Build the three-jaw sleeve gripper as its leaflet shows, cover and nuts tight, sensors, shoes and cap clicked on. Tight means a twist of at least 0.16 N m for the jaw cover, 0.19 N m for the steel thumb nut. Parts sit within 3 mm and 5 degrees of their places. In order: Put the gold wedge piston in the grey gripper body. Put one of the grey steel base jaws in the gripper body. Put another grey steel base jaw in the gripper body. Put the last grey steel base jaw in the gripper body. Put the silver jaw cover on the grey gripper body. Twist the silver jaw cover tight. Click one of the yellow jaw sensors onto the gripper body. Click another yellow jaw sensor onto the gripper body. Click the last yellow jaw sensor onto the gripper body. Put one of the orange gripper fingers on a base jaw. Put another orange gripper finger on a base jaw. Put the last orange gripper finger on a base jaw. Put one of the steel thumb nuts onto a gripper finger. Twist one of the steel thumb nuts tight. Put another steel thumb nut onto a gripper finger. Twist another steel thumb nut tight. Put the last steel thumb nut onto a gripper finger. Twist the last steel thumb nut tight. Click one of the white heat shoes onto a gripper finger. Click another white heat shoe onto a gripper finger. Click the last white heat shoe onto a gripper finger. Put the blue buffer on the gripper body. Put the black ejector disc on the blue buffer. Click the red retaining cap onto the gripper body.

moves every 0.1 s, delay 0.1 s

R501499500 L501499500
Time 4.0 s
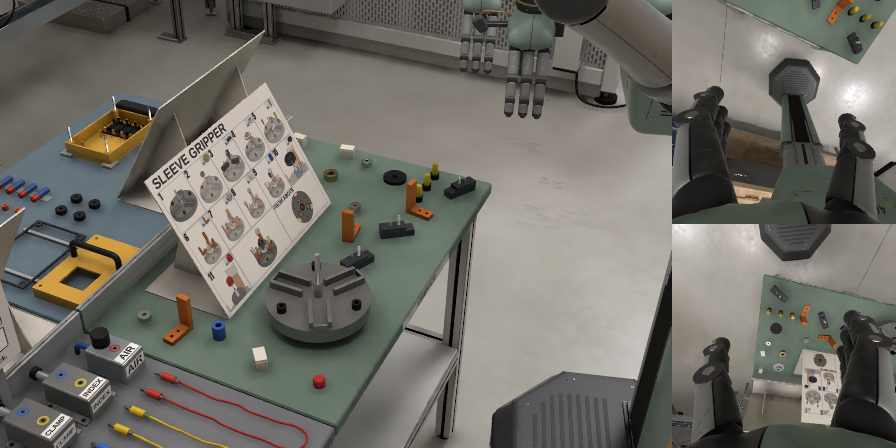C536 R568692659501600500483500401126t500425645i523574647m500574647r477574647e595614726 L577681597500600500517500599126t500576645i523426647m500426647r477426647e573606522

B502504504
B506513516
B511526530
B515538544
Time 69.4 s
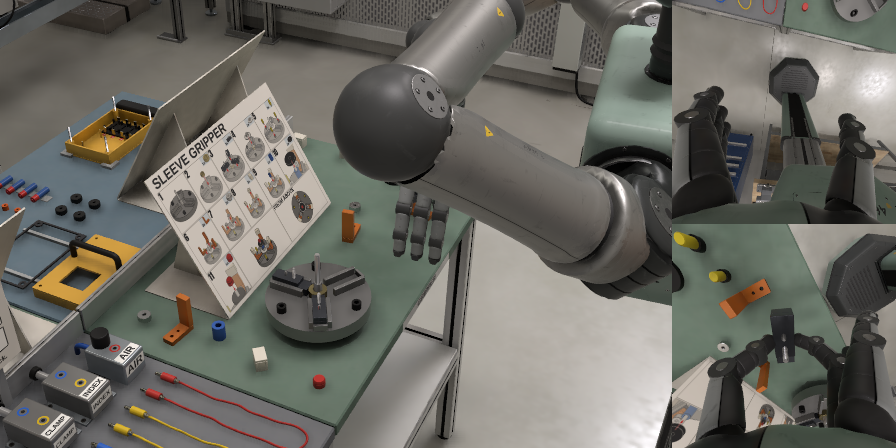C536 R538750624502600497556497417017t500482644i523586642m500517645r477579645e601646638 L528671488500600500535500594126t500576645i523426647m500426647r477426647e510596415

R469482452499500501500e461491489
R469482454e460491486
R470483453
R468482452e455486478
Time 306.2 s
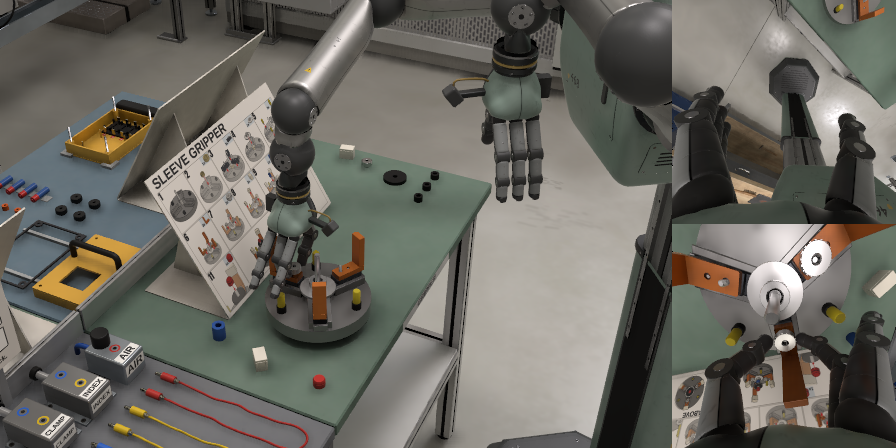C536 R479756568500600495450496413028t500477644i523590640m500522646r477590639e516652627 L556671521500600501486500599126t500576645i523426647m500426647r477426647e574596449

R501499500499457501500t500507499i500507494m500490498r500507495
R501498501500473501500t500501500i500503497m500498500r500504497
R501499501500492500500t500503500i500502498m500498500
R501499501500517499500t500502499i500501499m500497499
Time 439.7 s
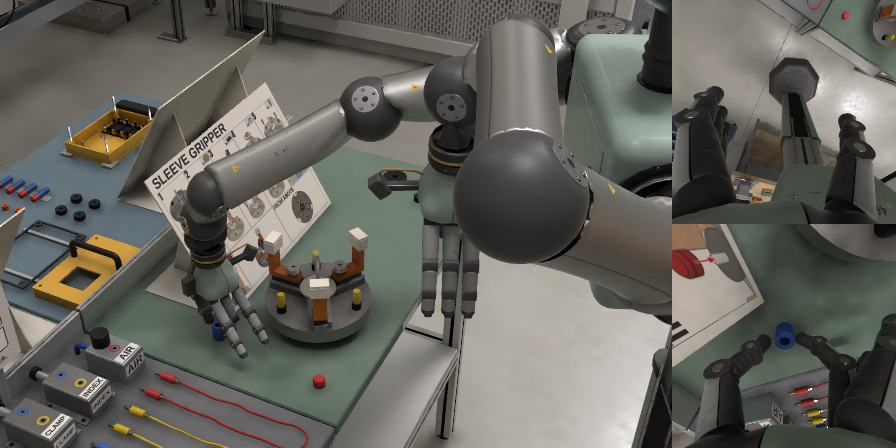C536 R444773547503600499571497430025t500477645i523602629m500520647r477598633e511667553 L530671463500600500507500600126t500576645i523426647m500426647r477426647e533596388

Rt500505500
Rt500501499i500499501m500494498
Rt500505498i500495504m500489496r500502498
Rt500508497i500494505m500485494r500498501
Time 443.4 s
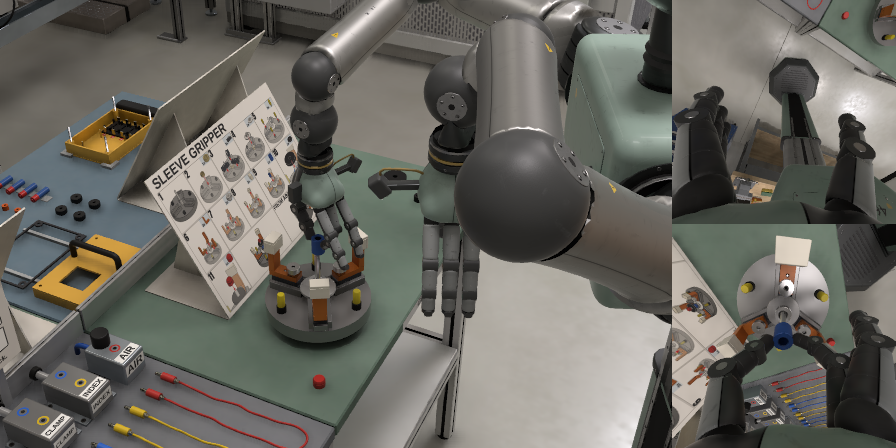C536 R489736562501600499570498428019t500480645i523579645m500517646r477589640e535635611 L530671463500600500507500600126t500576645i523426647m500426647r477426647e533596388

R499499498
hold
hold
hold
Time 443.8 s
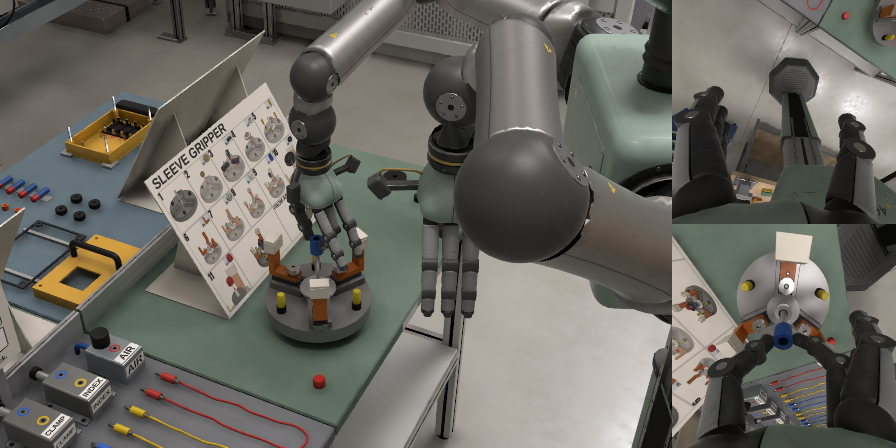C536 R489736562501600499570498428019t500480645i523579645m500517646r477589640e535635611 L530671463500600500507500600126t500576645i523426647m500426647r477426647e533596388

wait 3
R501500500499500499500
R501501501
R501502501499500499500
R502503500
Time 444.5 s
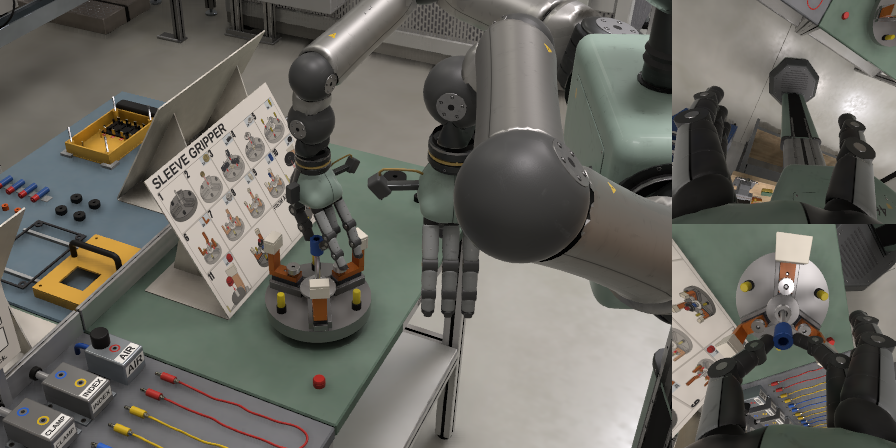C536 R489736562502600498570497428019t500480645i523579645m500517646r477589640e535635611 L530671463500600500507500600126t500576645i523426647m500426647r477426647e533596388

R502504499
R501504499
hold
R501500500
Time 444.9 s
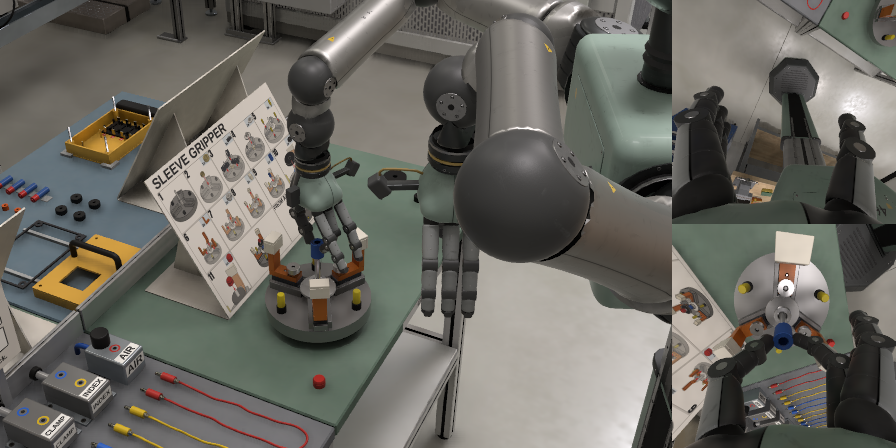C536 R489738562503600497570496428019t500480645i523579645m500517646r477589640e534636611 L530671463500600500507500600126t500576645i523426647m500426647r477426647e533596388

hold
hold
R501508499
R501517499
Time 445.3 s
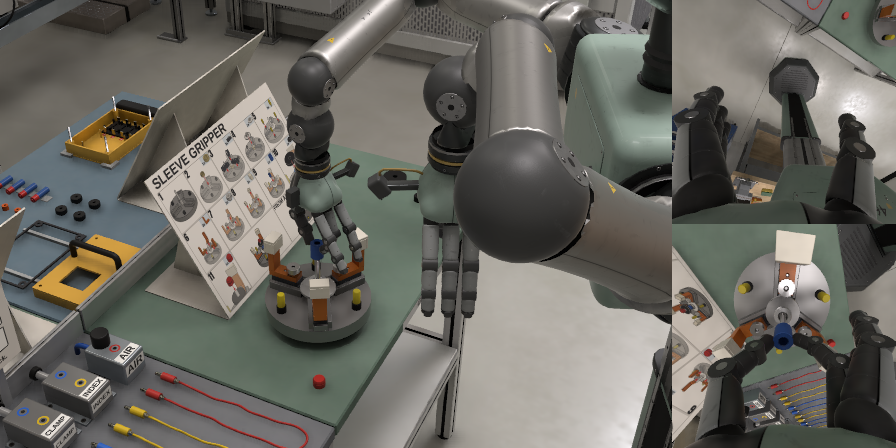C536 R489738562503600497570496428019t500480645i523579645m500517646r477589640e534636611 L530671463500600500507500600126t500576645i523426647m500426647r477426647e533596388

R501522500
R501523500
R502518500
R501512500
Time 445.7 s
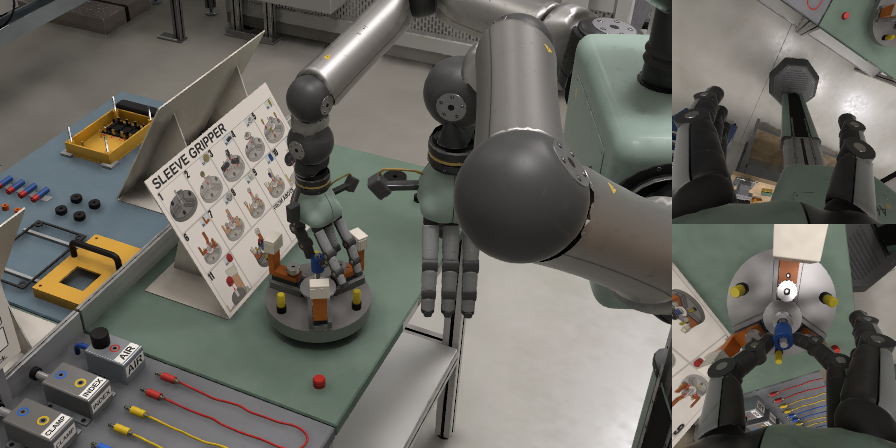C536 R489747562503600497570496428019t500480645i523579645m500517646r477589640e533641610 L530671463500600500507500600126t500576645i523426647m500426647r477426647e533596388

R501507500
R502504500
hold
R501500500
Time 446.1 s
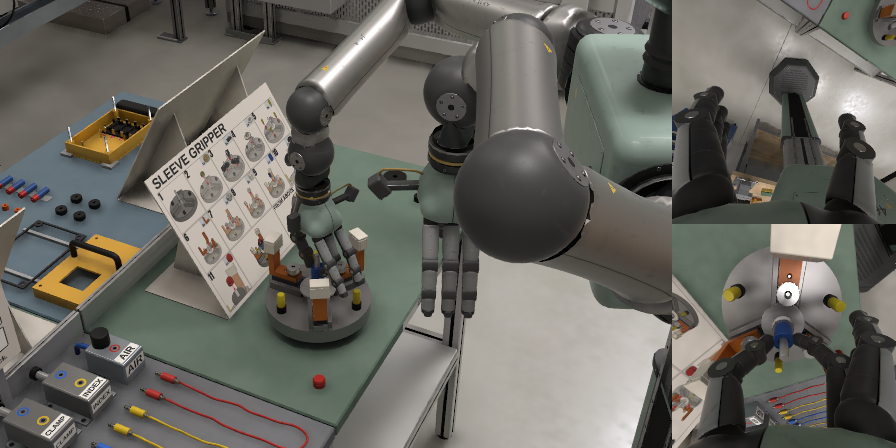C536 R489751562503600497570496428019t500480645i523579645m500517646r477589640e532644609 L530671463500600500507500600126t500576645i523426647m500426647r477426647e533596388

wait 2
Rt500507498i500499500m500491497
R501499500501501500500t500502499m500497499
R501498500t500499500i500501500m500501500
R501498500500499500500i500501500
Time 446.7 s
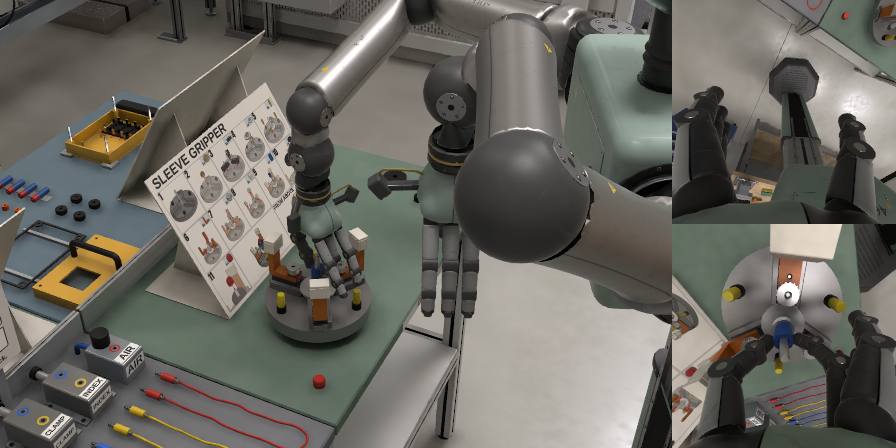C536 R489751562503600498569496428020t500480645i523577645m500517647r477589640e532644609 L530671463500600500507500600126t500576645i523426647m500426647r477426647e533596388

R501498500t500499500
R501498500t500499500m500500499
Rt500496500m500502500
Rt500494500i500508496m500507500r500505497
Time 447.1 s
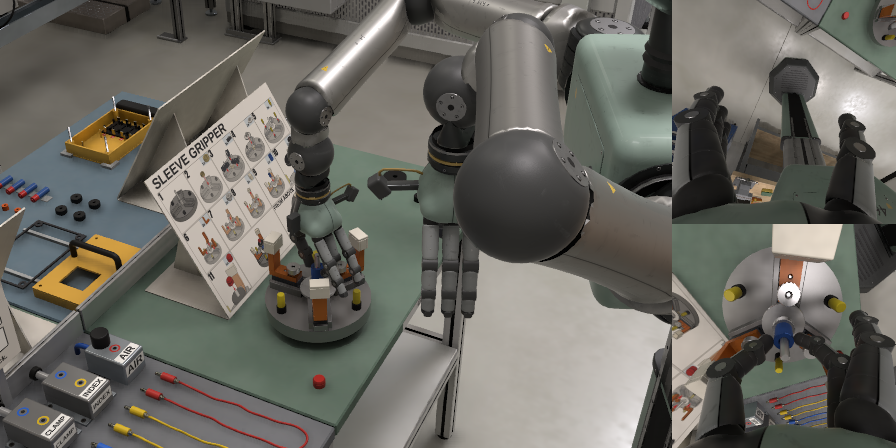C536 R489751562503600498570496429023t500479645i523579645m500519647r477589640e532643609 L530671463500600500507500600126t500576645i523426647m500426647r477426647e533596388

Ri500514492m500507500r500509493
Rt500497500i500514492m500504500r500509493
R501497499i500513491r500506495
R502486499i500510492r500505496e501490501
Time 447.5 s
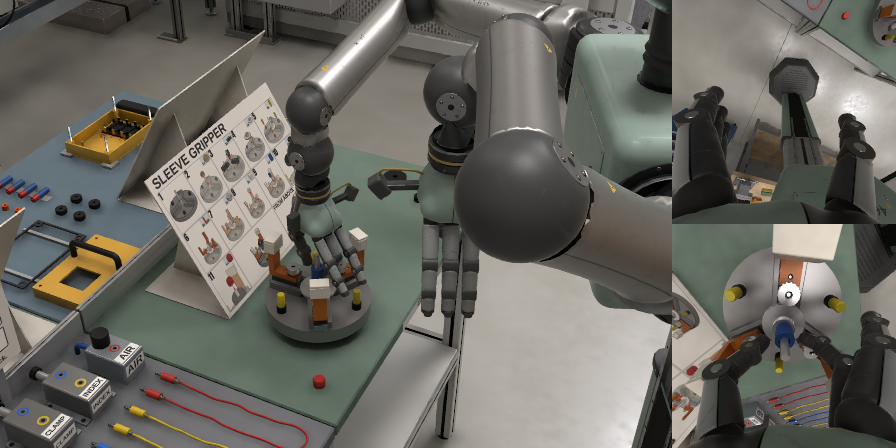C536 R489751562503600498570496429034t500473645i523590639m500525647r477593637e532643609 L530671463500600500507500600126t500576645i523426647m500426647r477426647e533596388

R502473500i500508493e504484503
R503462505500502500500i500506495e509480507
R506459514500504500500t500498500m500502500r500504497
R512467532500507500500t500495500m500505500r500504497
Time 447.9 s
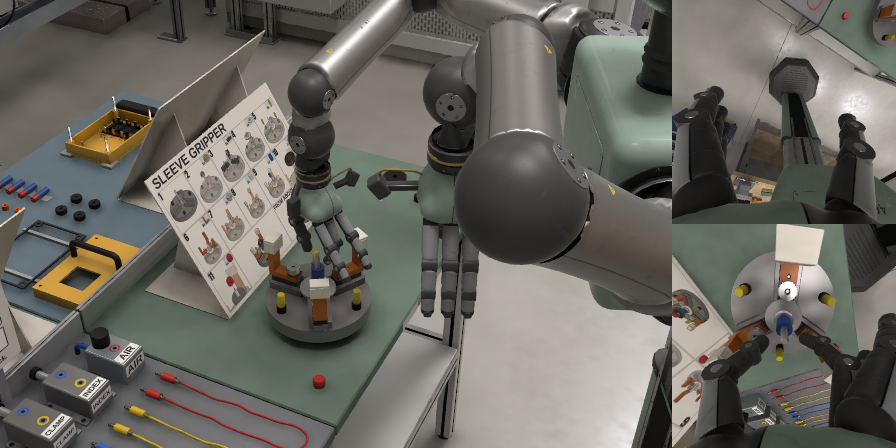C536 R489741563503600498569496428034t500473645i523601630m500525647r477595636e535637611 L530671463500600500507500600126t500576645i523426647m500426647r477426647e533596388

R519481550500510500500t500491500m500508500r500504497
R522492559500512500500t500489500m500510500r500504496
R522498560500512499500t500488500m500511500r500504496
R522502559501512499500m500509500e538506521
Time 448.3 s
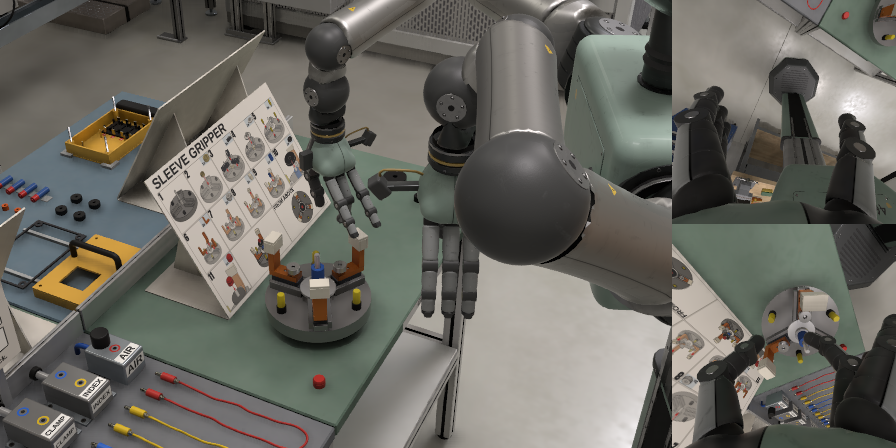C536 R496731583502600497558497419048t500466645i523603629m500532647r477599633e551635624 L530671463500600501507499600126t500576645i523426647m500426647r477426647e533596388

R522504557501513500500t500494500e537505517
R522511554501512500500
R522518554501512500500
R522521554501512500500
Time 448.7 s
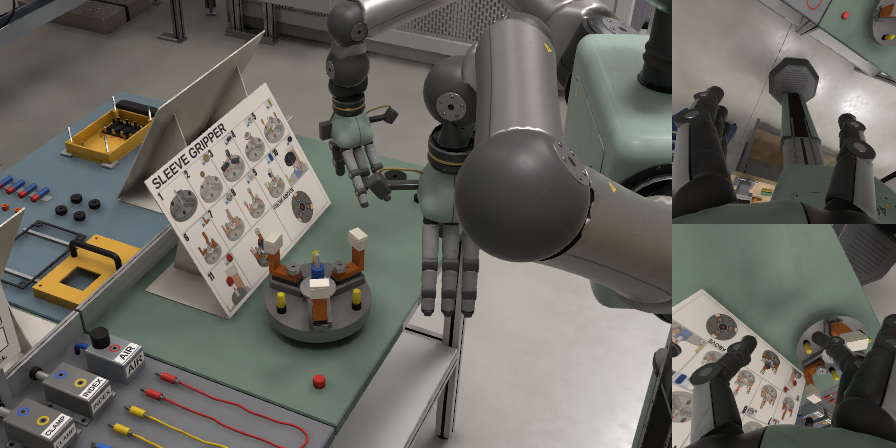C536 R505734608502600497542496410065t500458645i523603629m500541647r477602629e568639632 L530671463500600500507500600126t500576645i523426647m500426647r477426647e533596388

R521522553501511500500
R521522553501511500500
R521521552501511500500
R521521552502511500500
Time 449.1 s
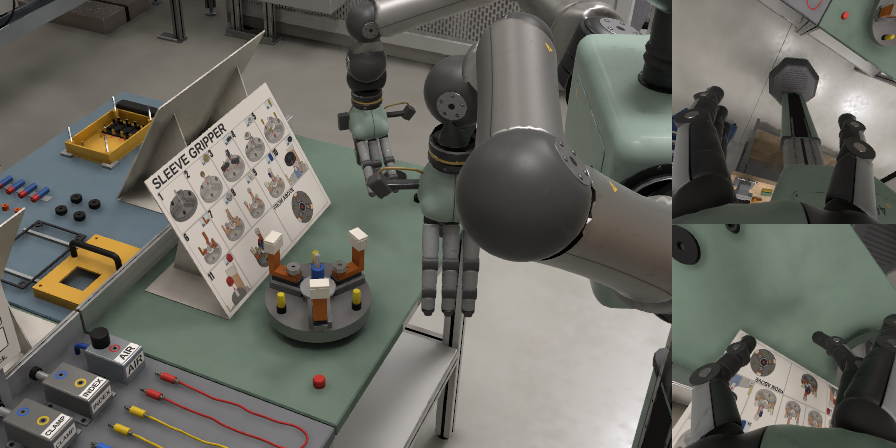C536 R513744632502600497526497404066t500457645i523603629m500541647r477602629e579645635 L530671463500600500507500600126t500576645i523426647m500426647r477426647e533596388

R520521551502511500500
R521521553501512500500
R520521553501511500500
R519523551501511500500
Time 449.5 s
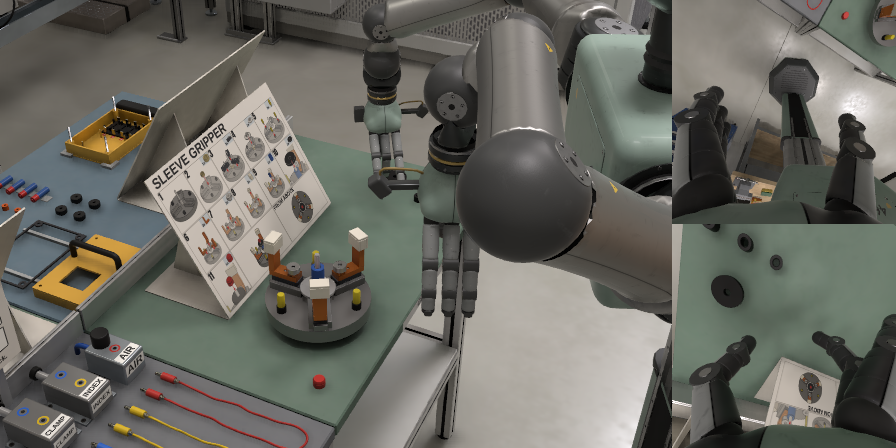C536 R521753652502600498511497401066t500457645i523603629m500541647r477602629e582648636 L530671463500600500507500600126t500576645i523426647m500426647r477426647e533596388

R516524546502510501500
R513523535502507501500
R509521522501504500500e482518494
R504515509501502500500
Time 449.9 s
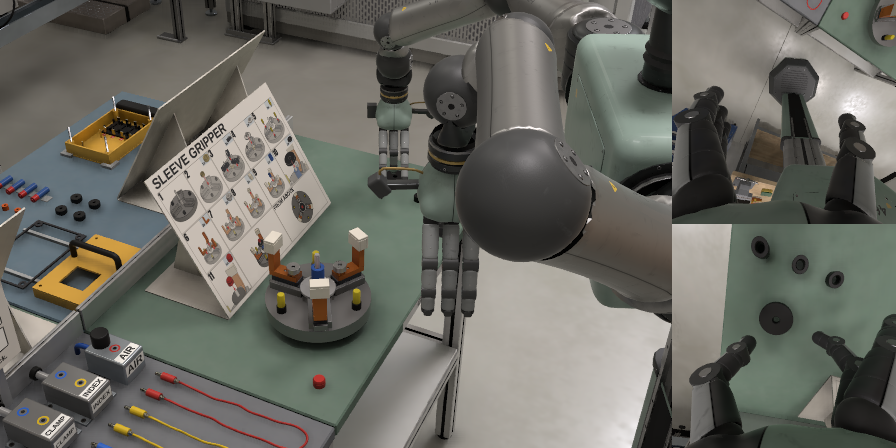C536 R529765675502600498494498400066t500457645i523603629m500541647r477602629e575652634 L530671463500600500507500600126t500576645i523426647m500426647r477426647e533596388

R502509501
hold
R501499499
R501499499
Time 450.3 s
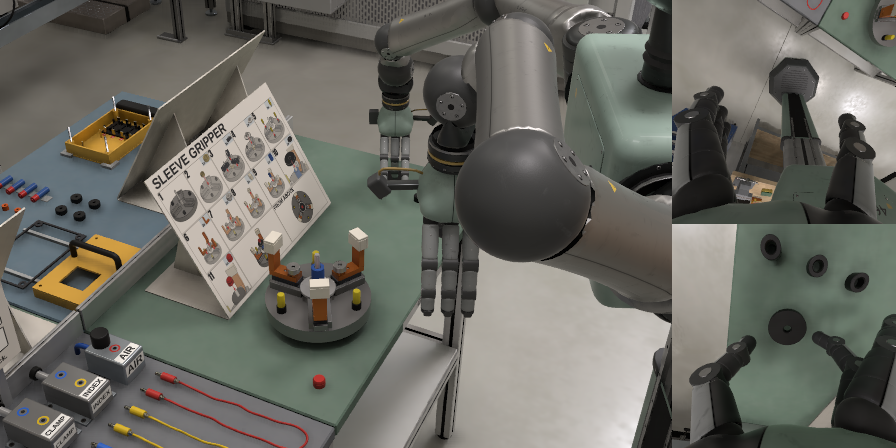C536 R530770678502600498492499400066t500457645i523603629m500541647r477602629e572656633 L530671463500600500507500600126t500576645i523426647m500426647r477426647e533596388

hold
hold
hold
R501498498
R501497498
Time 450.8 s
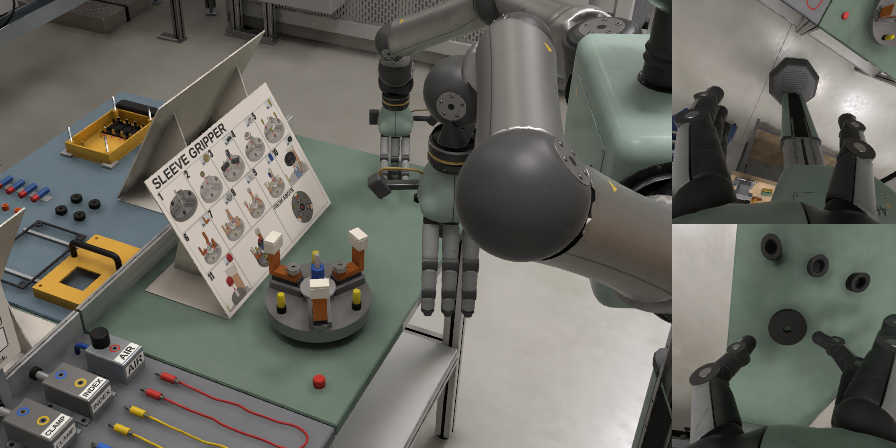C536 R530770678502600499493499400066t500457645i523603629m500541647r477602629e572656633 L530671463500600500507500600126t500576645i523426647m500426647r477426647e533596388

hold
hold
hold
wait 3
R501504497498500500500t500502500m500497500
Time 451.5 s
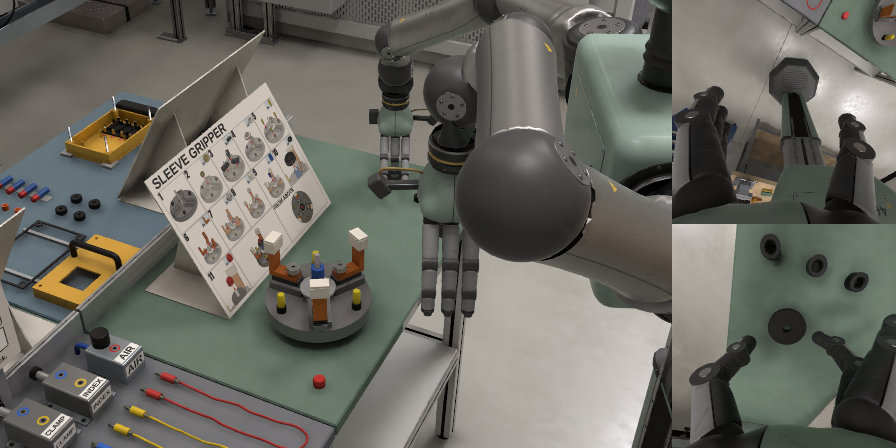C536 R529770678502600499493499400066t500457645i523603629m500541647r477602629e573656633 L530671463500600500507500600126t500576645i523426647m500426647r477426647e533596388

R501510495497501500500t500506499i500497502m500491499r500497503
R501512497t500502500i500499500m500497500r500501500
R501511498500500501500t500499500i500501499m500502500
R501509498t500498500
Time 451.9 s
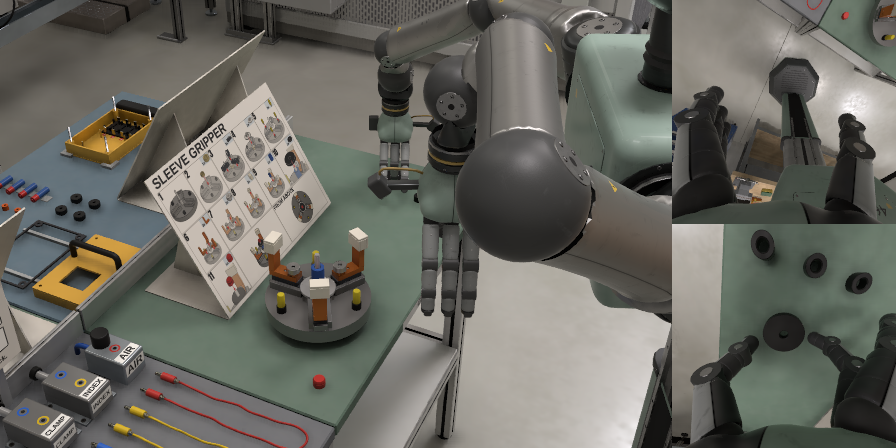C536 R530774677502600496492496400057t500461645i523600631m500536646r477602630e570659632 L530671463500600500507500600126t500576645i523426647m500426647r477426647e533596388

R501506499t500502500m500498500
R501503499500501500500t500505500m500495500
hold
Rt500505500m500495500
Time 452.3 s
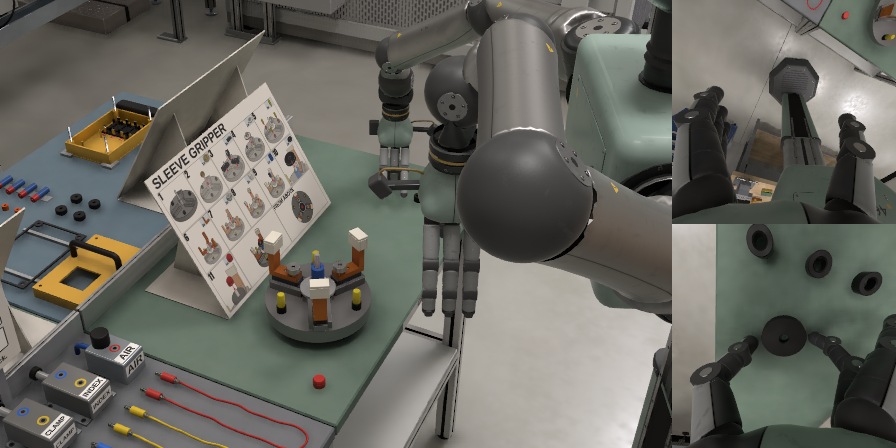C536 R529777677501600496491497400058t500460645i523603629m500536647r477601630e569661631 L530671463500600500507500600126t500576645i523426647m500426647r477426647e533596388

R502502498499499500500m500495500
Rt500505500
hold
hold
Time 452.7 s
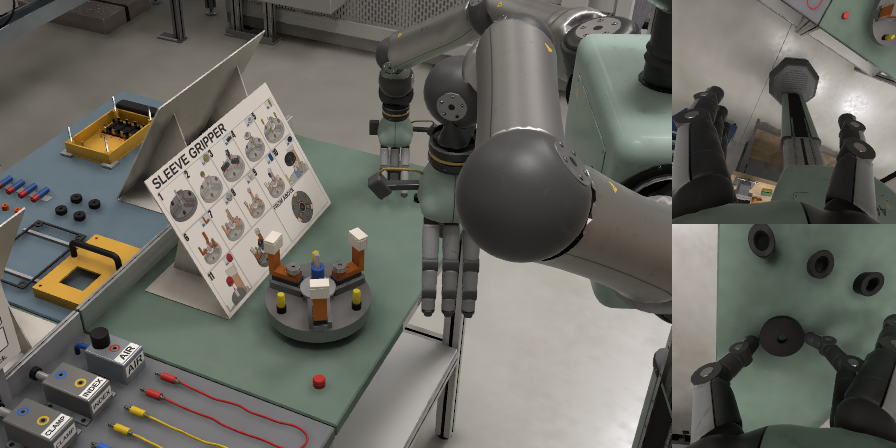C536 R530777677501600497492497400052t500461645i523603629m500531647r477601630e569661632 L530671463500600500507500600126t500576645i523426647m500426647r477426647e533596388

hold
R501501498
R501500498
Rt500502500i500499501m500496499r500501499
Rt500506500i500496503m500490498r500499500
Rt500510499i500494505m500485497r500496503
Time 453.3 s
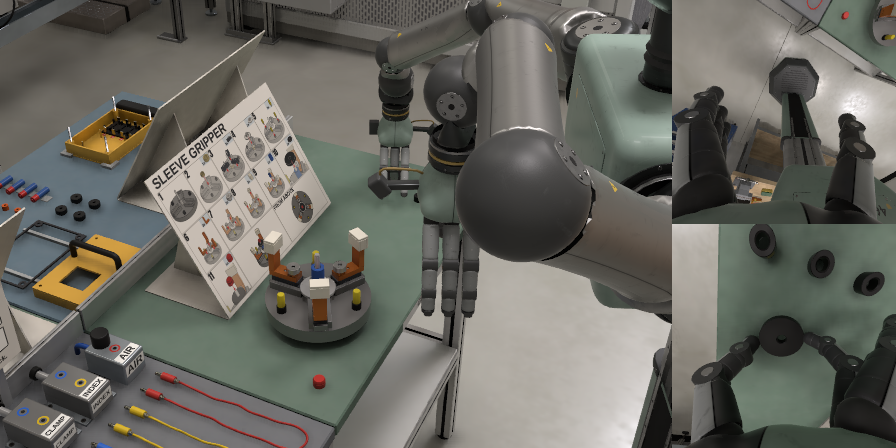C536 R530777677501600497492497400051t500462645i523603629m500530647r477601631e569661631 L530671463500600500507500600126t500576645i523426647m500426647r477426647e533596388

Rt500511499i500494505m500486497r500494505
R501500497t500513498i500494505r500494504
R501496497i500494505r500496503
R501490495i500493505r500497502
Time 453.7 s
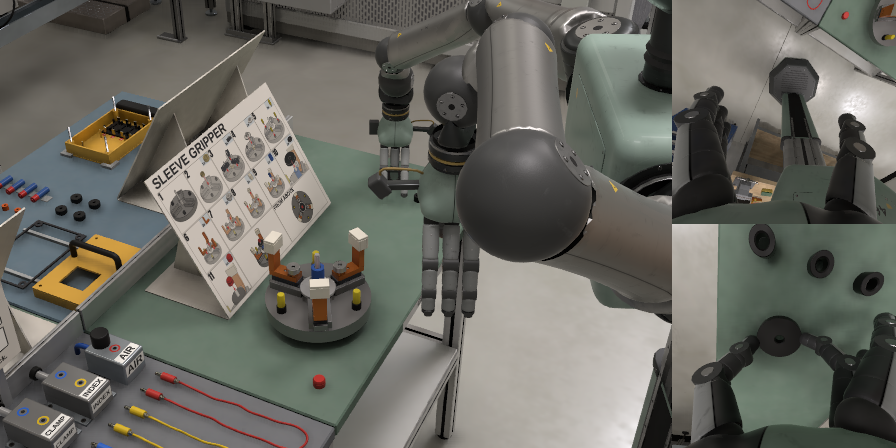C536 R530777677501600496492497400046t500462645i523596634m500526646r477593637e569661631 L530671463500600500507500600126t500576645i523426647m500426647r477426647e533596388

R498476487500497500500i500493504m500487496
R494465474500495500500i500493504
R490464461499493500500i500493504m500486496r500501499
R487469453499491500500i500493504r500501499
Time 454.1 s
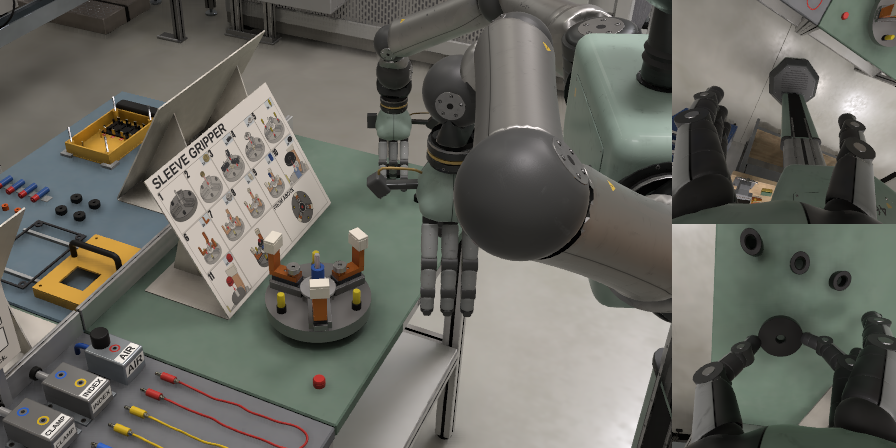C536 R528768672501600496496496400046t500463645i523588640m500527646r477588641e576654634 L530671463500600500507500600126t500576645i523426647m500426647r477426647e533596388

R484472449499490500500i500493504
R482474448499489499500
R482475449500489499500
R481474448500489500500
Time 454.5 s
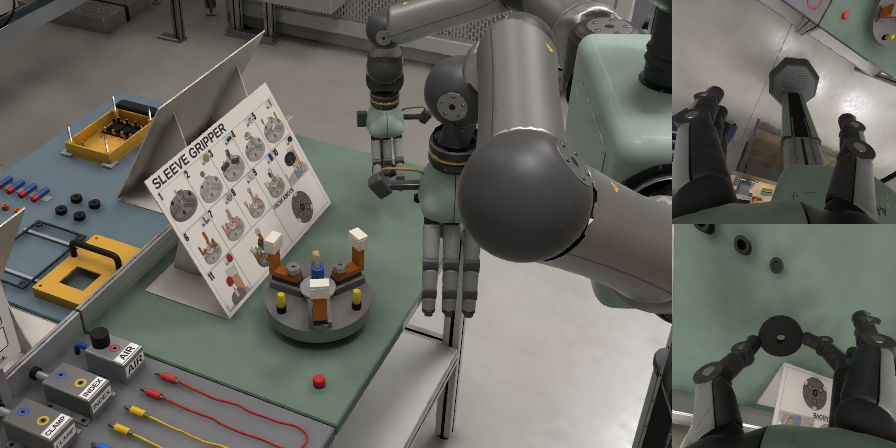C536 R522756653501600496509496400046t500463645i523581644m500527646r477584643e583650636 L530671463500600500507500600126t500576645i523426647m500426647r477426647e533596388

R483474448499489500500
R482473448499489500500
R482474449499490500500e480491496
R482474449499490500500e477489495
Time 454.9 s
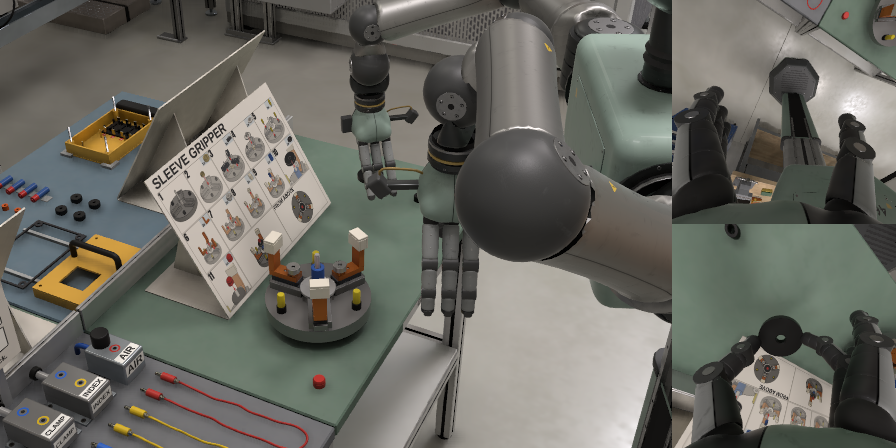C536 R513744628502600497528496404046t500463645i523579645m500527646r477584643e579648635 L530671463500600500507500600126t500576645i523426647m500426647r477426647e533596388

R482475449499489500500e473489493
R482476449500489500500e469483490
R481482446500489500500e463478486
R480490443500488500500e457482481
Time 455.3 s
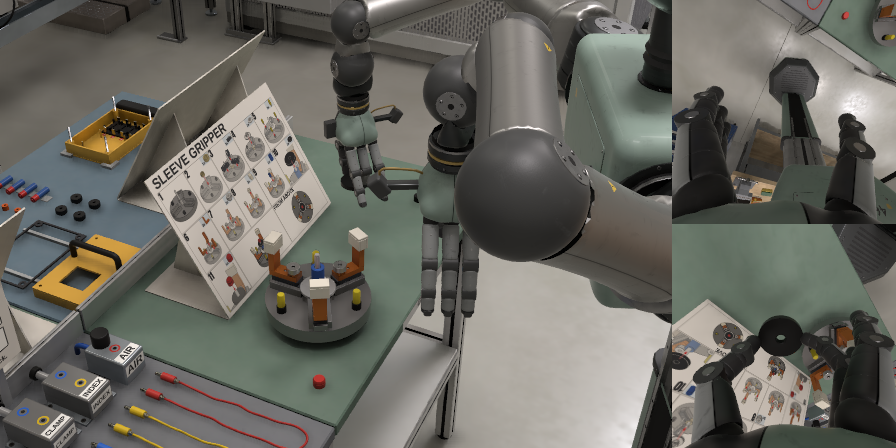C536 R506735609502600496541496409046t500463645i523579645m500527646r477584643e568642632 L530671463500600500507500600126t500576645i523426647m500426647r477426647e533596388

R480495441500487500500e455483477
R480498440499488500500e455485473
R481502440499488500500
R483508443499488501500
